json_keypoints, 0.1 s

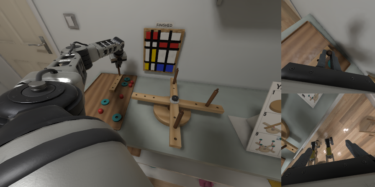R 363 -178 269, 0 0 -100, 0 -100 0, 110. L 439 730 122, 13 45 -88, 96 -28 0, 15. Base. Head 49 41. Camera 95 64 474, 49 57 -66, 76 -65 0
{"right": {"points": [362.6, -178.3, 388.7, 362.7, -113.2, 268.7, 362.7, -243.2, 268.6]}, "left": {"points": [422.9, 676.1, 228.0, 455.4, 725.3, 122.0, 422.2, 734.9, 121.9]}, "base": [0.0, 0.0, 0.000], "head": [0.859, 0.721]}

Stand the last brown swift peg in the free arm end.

{"right": {"points": [362.5, -178.4, 388.7, 362.6, -113.3, 268.8, 362.6, -243.3, 268.6]}, "left": {"points": [423.2, 675.0, 254.0, 447.9, 726.7, 148.0, 428.6, 731.9, 148.0]}}
